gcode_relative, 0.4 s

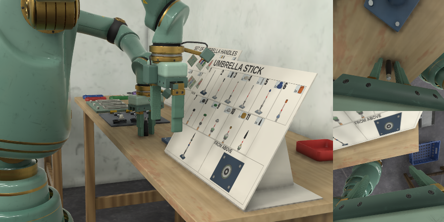R 291 -407 161, 0 0 -100, 0 -100 0, 110. L 409 70 14, 0 -1 -100, -94 -34 0, 33. Base. Camera -26 -1220 353, 36 91 -19, 93 -36 1

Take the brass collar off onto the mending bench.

T2 G91 G1 X0.1 Y-1.5 Z43.3
